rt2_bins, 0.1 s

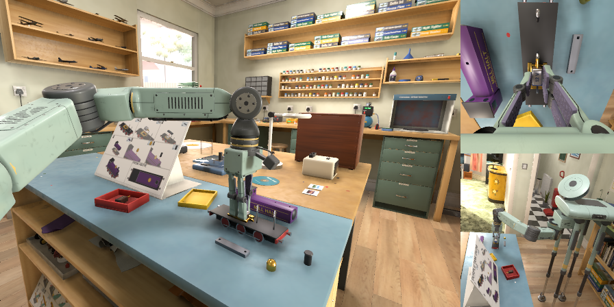R 699 -48 55, 0 0 -100, -100 7 0, 19. Base. Camera 258 -315 294, 80 56 -20, 57 -82 2

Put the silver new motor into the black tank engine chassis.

0 128 128 128 128 128 128 182 128 128 128
